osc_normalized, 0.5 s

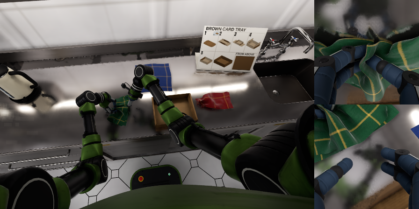R 559 75 87, 14 23 -96, 84 -54 0, 40, tips 0 -29 145, 12 28 147, -12 28 147. L 552 202 19, -11 -27 -96, 93 -38 0, 0, tips 0 7 142, 12 -5 145, -12 -6 145. Base. Camera 99 -9 847, 48 -7 -88, -15 -99 0

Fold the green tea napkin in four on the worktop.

[-0.070, 0.170, -0.052, 0.022, -0.009, 0.298, 0.37, 0.000, 0.000, 0.000, 0.000, 0.000, 0.000, 0.000, 0.000, 0.000, 0.000, 0.000, 0.000, 0.000, 0.000, 0.000, 1.00, 0.000, 0.000, 0.000, 0.000, 0.000, 0.000, 0.000, 0.000, 0.000, 0.000, 0.000, 0.000]
